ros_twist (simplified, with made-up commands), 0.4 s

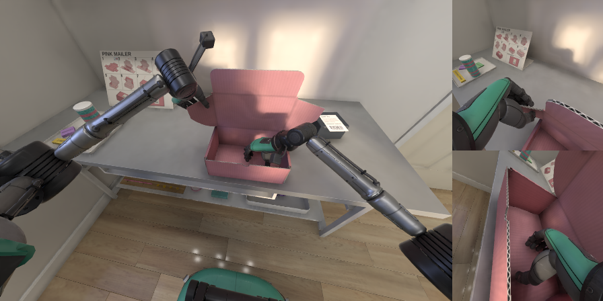R 531 -25 797, 0 1 -100, 50 87 1, 62, tips 15 8 125, 21 84 126, 4 84 125, -13 86 122, -28 88 109. L 590 178 1007, 47 -32 -82, -56 -83 -1, 10, tips 14 -29 125, 21 -52 126, 4 -57 126, -12 -68 123, -28 -90 109. Base. Head 10 38. Camera 152 16 1264, 67 14 -73, 17 -98 -3

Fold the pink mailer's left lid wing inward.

right_twist: {linear: {x: 0.000, y: 0.000, z: 0.000}, angular: {x: 0.00, y: 0.00, z: 0.00}}
right_gripper: {position: 0.061}
right_thumb: {thumb_x: 0.000, thumb_y: 0.000, thumb_z: 0.000}
right_index: {index_x: 0.000, index_y: 0.000, index_z: 0.000}
right_middle: {middle_x: 0.000, middle_y: 0.000, middle_z: 0.000}
right_ring: {ring_x: 0.000, ring_y: 0.000, ring_z: 0.000}
right_little: {little_x: 0.000, little_y: 0.000, little_z: 0.000}
left_twist: {linear: {x: 0.001, y: 0.000, z: 0.001}, angular: {x: 0.00, y: 0.00, z: 0.01}}
left_gripper: {position: 0.000}
left_thumb: {thumb_x: 0.005, thumb_y: -0.049, thumb_z: -0.020}
left_index: {index_x: -0.003, index_y: 0.024, index_z: -0.011}
left_middle: {middle_x: 0.002, middle_y: 0.016, middle_z: -0.009}
left_ring: {ring_x: 0.001, ring_y: 0.005, ring_z: -0.003}
left_little: {little_x: 0.000, little_y: 0.000, little_z: 0.000}
cmd_vel: {linear: {x: 0.000, y: 0.000}, angular: {z: 0.000}}
head: {pan: 0.00, tilt: 0.00}
